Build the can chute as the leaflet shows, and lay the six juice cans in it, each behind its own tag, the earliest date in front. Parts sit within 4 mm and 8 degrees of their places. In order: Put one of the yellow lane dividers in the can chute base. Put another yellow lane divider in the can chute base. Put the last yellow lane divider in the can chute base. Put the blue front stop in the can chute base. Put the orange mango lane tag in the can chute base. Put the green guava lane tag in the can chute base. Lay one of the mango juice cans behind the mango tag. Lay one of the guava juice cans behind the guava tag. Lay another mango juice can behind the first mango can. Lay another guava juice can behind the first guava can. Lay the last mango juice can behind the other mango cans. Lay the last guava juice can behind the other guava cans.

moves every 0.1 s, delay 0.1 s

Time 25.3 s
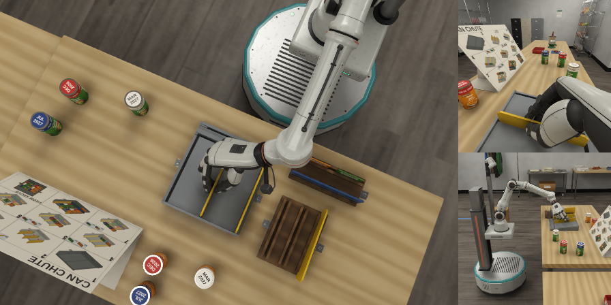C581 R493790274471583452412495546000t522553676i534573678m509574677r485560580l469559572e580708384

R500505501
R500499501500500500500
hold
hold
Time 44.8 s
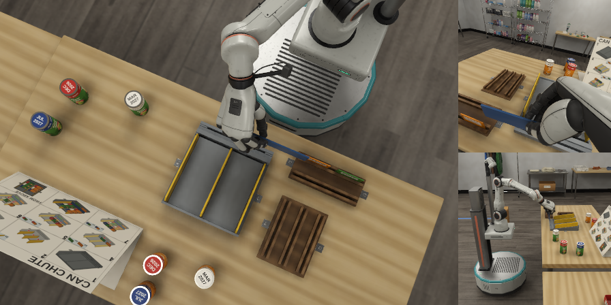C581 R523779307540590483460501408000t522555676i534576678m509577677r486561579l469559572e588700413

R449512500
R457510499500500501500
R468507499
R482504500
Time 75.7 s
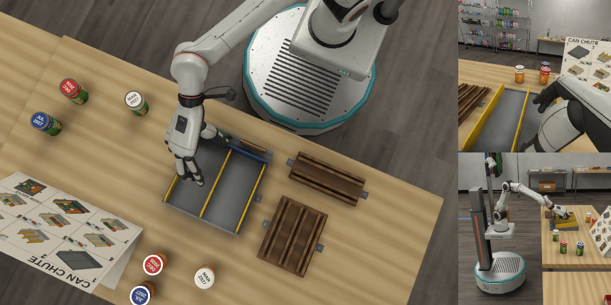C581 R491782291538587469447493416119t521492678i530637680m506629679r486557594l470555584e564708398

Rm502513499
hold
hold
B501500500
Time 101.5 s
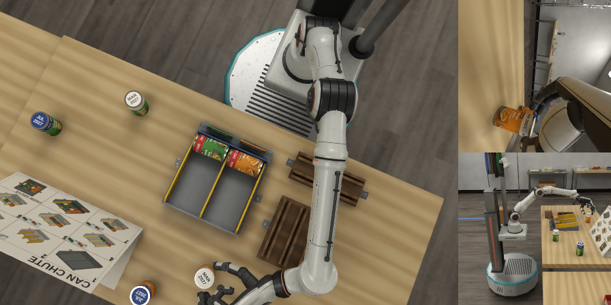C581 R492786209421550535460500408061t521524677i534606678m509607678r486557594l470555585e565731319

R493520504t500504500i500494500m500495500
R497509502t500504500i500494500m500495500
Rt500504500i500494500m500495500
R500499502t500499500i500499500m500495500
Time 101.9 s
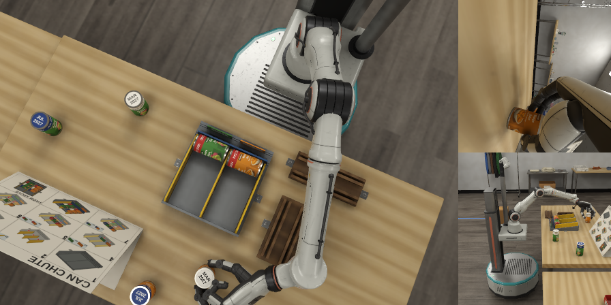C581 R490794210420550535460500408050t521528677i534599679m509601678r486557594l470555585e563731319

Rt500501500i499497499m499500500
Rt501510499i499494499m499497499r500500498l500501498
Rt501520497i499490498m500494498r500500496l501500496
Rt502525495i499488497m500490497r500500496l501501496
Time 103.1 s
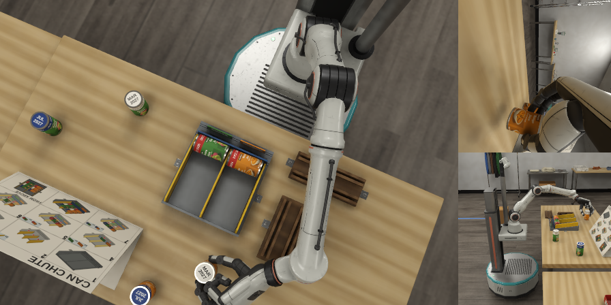C581 R491784215426559532460500408047t521530677i534597679m508598678r486558583l470558575e563725326

R506471533492500482500
R505474532492500482500r500502498l500501499
R504476530493500482500
R504477530493500482500
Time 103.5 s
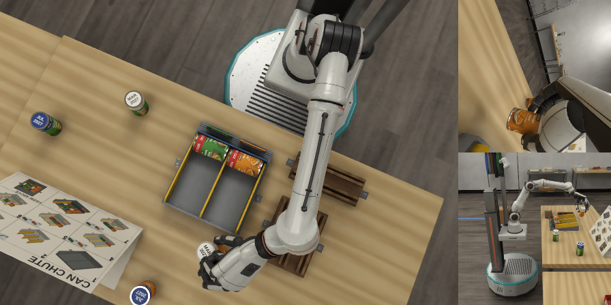C581 R495773228444580523461499408047t521530677i534597679m508598678r486559580l469559573e562711345

R504478530492501481500
R503479530492501481500
R503480529493500482500
R503480530493500482500
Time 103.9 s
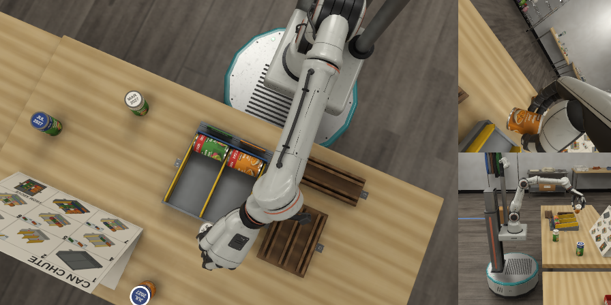C581 R498766240468594513461499408047t521530677i534597679m508598678r486560580l469560572e562704360

R504482530493501482500
R504484531493501482500
R504487532493500482500
R504491535492500482500
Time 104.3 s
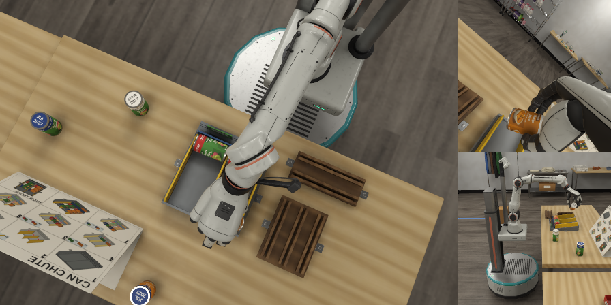C581 R501759252494600502460500408047t521530677i534597679m508598678r486560580l469560572e564701372

R505497535493500482500
R505507534493500482500
R504518530493500481500
R502528523493500482500
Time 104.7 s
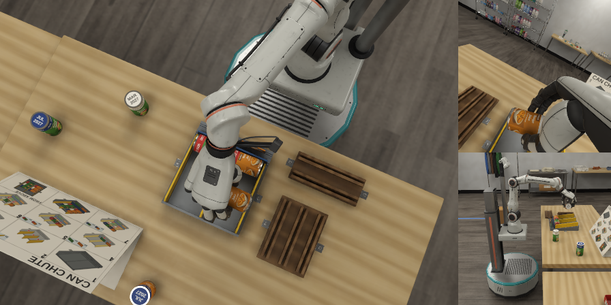C581 R504760266520598490460499408047t521530677i534597679m508598678r486560580l469560572e568700382

R500535516494500483500
R498533510495500486500
R498525505496500490500
R499516503498500494500
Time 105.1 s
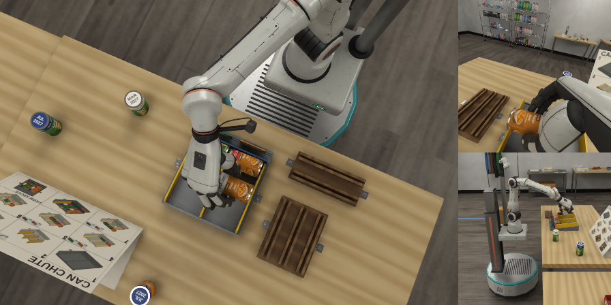C581 R505773272542589481460499408046t521530677i534597679m508598678r486560580l469560572e566700382

R500510502499500496500
R500504501
hold
hold
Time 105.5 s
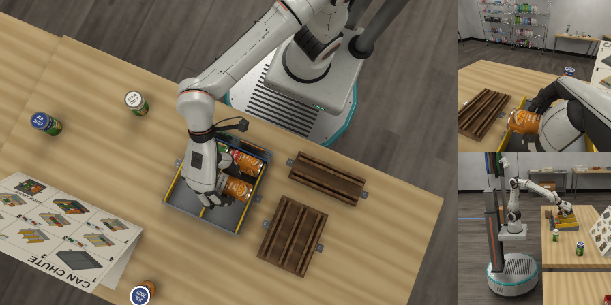C581 R505777272546586480460500408046t521530677i534597679m508598678r486560580l469560572e563700380

hold
R501501499501501500500
R501505498501501499500
R500515499
R500523500
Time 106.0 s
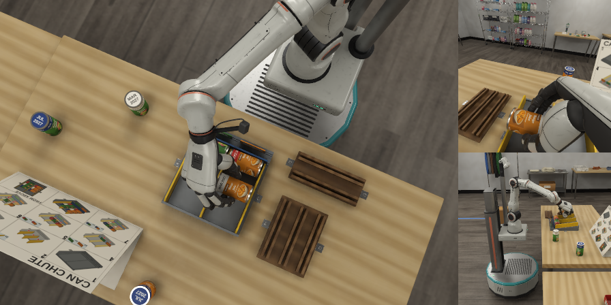C581 R506778272546586480460501409046t521530677i534597679m508598678r486560580l469560572e563700380

R500524500t501524494m500489496r500501499
R500519501
R500512501
R500507501
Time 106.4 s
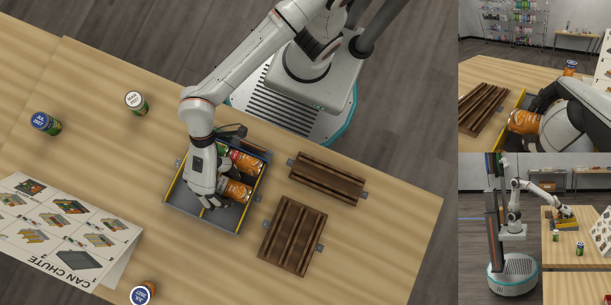C581 R506788271547586480460501408047t520530677i534597679m509598678r486561579l469560572e560701378

hold
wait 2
Rt502513498i499493498m500495498
Rt501500500i500499500m500499500
R501498500t500499500i500501500m500501500
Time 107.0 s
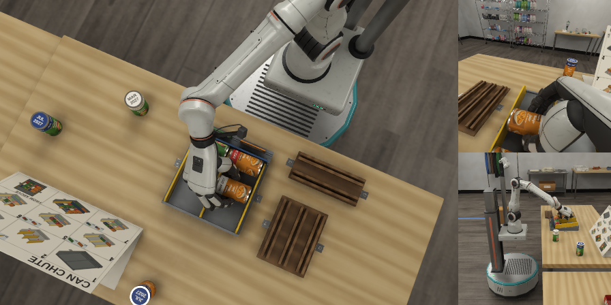C581 R505790271547586480460501409047t520529676i534597678m509598678r486561579l469560572e560701378

R501497500t500499500i500502500m500502500
R500495501t500499500i500503500m500502500
R500492501t500498500i500503500m500503500
R500485501t501493500i500511500m500508500r500500504l501497503
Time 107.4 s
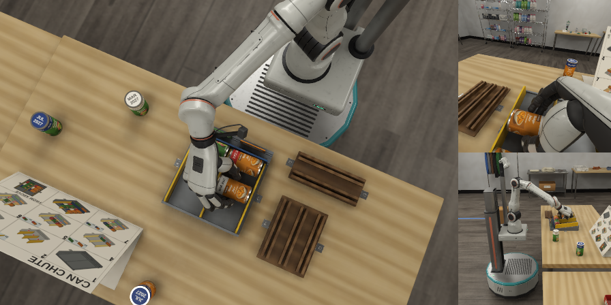C581 R506789271547586480460501409052t520527677i534599679m509601678r486561579l469560572e560701378

R501477501t501489500i500514500m500513500r500498505l500498504
R500467502501500503500t501493500r500497510l501497508
R497462504503501506500t501498500l500499505
R491466511505501509500r500500505
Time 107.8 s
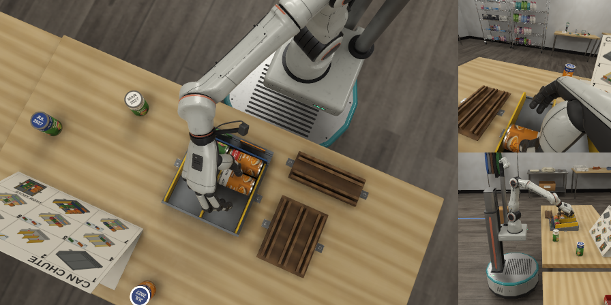C581 R505780272545587480459501409074t520517677i534613679m509613678r486558585l469557577e563700380

R484474517507501512500r500500503l501500502
R479483522508501514500r500500503l501500502
R477490524509501516500l501500502
R477495524509501516500r500499502l500500503
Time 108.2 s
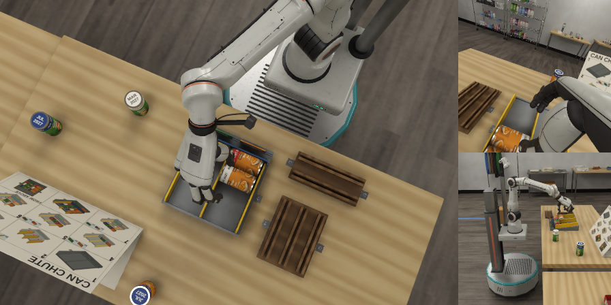C581 R498768279529595488457502410075t521518677i534614679m509614678r486558592l470556582e568700384

R478497523509501516500
R479500522509501517500
R480502521509501517500
R480503521510501516500
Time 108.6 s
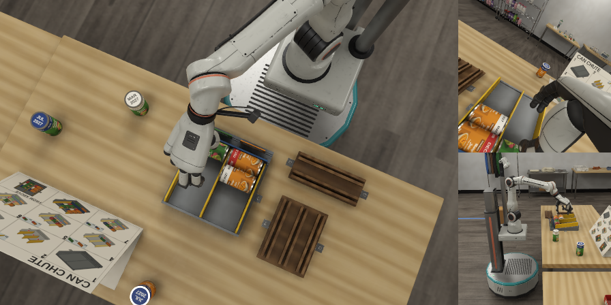C581 R487767289505600500455503411075t521518677i534614679m509614678r486557594l469556584e573700388

R480504521510502516500
R481504520509502516500
R481505520509501516500
R480507521510501516500
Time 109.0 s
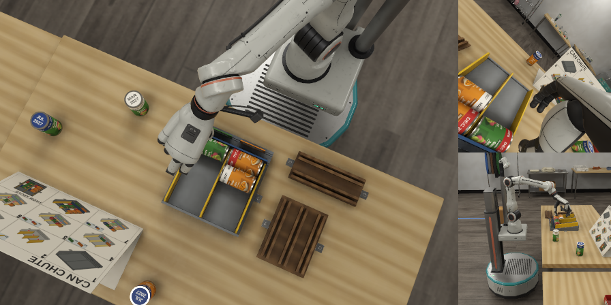C581 R477769299482597514451503413075t521518677i534614679m509614678r486557594l469556585e576700391

R480508521510501516500
R480508521509501517500
R480507521509501517500
R479508522510502517500
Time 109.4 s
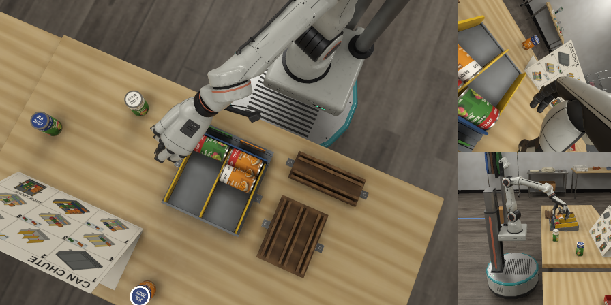C581 R466771309460588526449503414075t521518677i534614679m509614678r486557594l469556585e579700394

R477509522510502517500
R477509523509501516500
R476510525509501516500
R475510526510501516500
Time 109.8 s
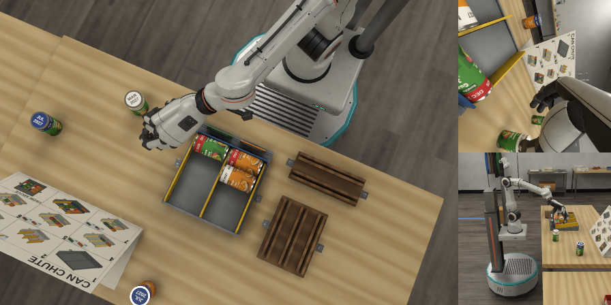C581 R455773319442572538446501416075t521518677i534614679m509614678r486557594l469556585e580700395

R475511525509501514500
R481508519507500511500
R487506514505500508500
R493504508
